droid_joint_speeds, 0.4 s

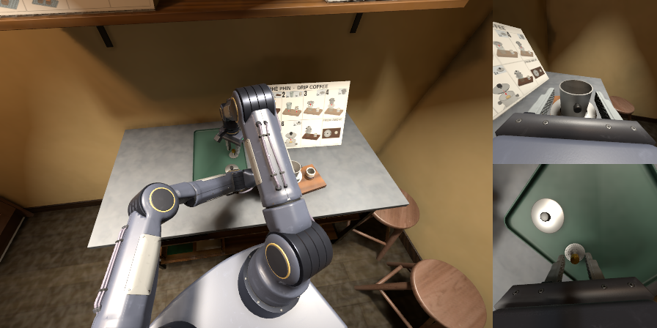R joints 7 59 -22 65 0 52 50, 580 -373 42, 0 1 -100, 93 37 0, 39. L joints -34 101 30 55 69 41 40, 297 -459 124, -36 -93 -7, -93 36 0, 79. Torso joints 539. Base. Camera 34 -47 765, 49 -36 -80, -59 -80 0

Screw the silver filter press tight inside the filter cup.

[0.00, -0.01, 0.00, 0.01, 0.00, 0.00, 0.00, 0.90, 0.00, -0.01, 0.00, 0.01, 0.00, 0.00, 0.00, 0.56, 0.000, 0.000, 0.000, 0.000]
